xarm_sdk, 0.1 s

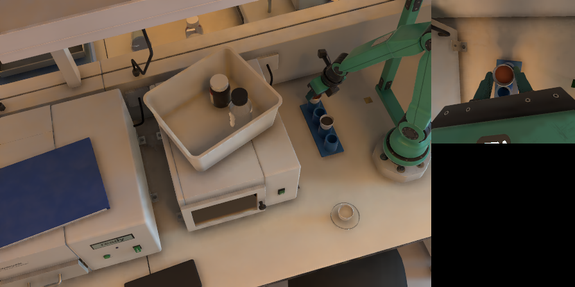R 198 -272 94, 20 -28 -94, -95 -30 -12, 44. Camera 681 640 1478, -7 -51 -86, -96 26 -8
arm.set_servo_cartesian([198.4, -271.8, 94.2, -172.9, -18.7, -75.0])
arm.set_gripper_position(342)

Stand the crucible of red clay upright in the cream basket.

arm.set_servo_cartesian([198.4, -271.8, 100.2, -172.9, -18.6, -75.0])
arm.set_gripper_position(313)
